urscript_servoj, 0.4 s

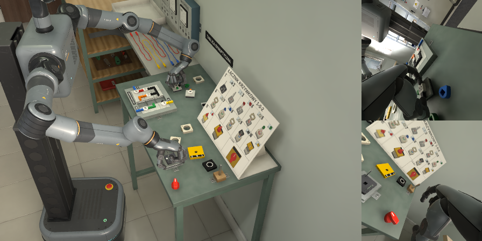R joints 42 101 -76 122 17 -34 66, 541 -402 143, 17 -31 -93, 97 22 10, 39, tips 17 8 116, 27 84 117, 6 44 75, -13 40 67. L joints 66 39 -120 27 -12 92 1, 572 246 19, 12 -39 -91, 88 47 -9, 17, tips 17 -23 108, 26 -68 109, 6 -44 67, -13 -41 60. Torso joints 768. Camera 538 -1415 1292, 2 74 -67, 100 -4 -1
servoj([0.7265, 1.7659, -1.3308, 2.1219, 0.2980, -0.5870, 1.1503]) # right
rq_move(151) # right
set_thumb([0.017, 0.008, 0.116]) # right
set_index([0.027, 0.084, 0.117]) # right
set_middle([0.006, 0.044, 0.075]) # right
set_ring([-0.013, 0.040, 0.067]) # right
servoj([1.1601, 0.6757, -2.1000, 0.4652, -0.2007, 1.6116, 0.0246]) # left
rq_move(210) # left
set_thumb([0.017, -0.023, 0.108]) # left
set_index([0.026, -0.068, 0.109]) # left
set_middle([0.006, -0.044, 0.067]) # left
set_ring([-0.013, -0.041, 0.060]) # left
set_torso([0.768])

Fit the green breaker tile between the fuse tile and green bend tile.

servoj([0.7255, 1.7685, -1.3305, 2.1245, 0.2957, -0.5868, 1.1528]) # right
rq_move(152) # right
set_middle([0.006, 0.044, 0.074]) # right
set_ring([-0.013, 0.040, 0.066]) # right
servoj([1.2365, 0.8109, -2.0676, 0.7133, -0.2583, 1.5242, 0.0762]) # left
rq_move(218) # left
set_thumb([0.017, -0.024, 0.107]) # left
set_index([0.026, -0.064, 0.108]) # left
set_ring([-0.013, -0.041, 0.059]) # left
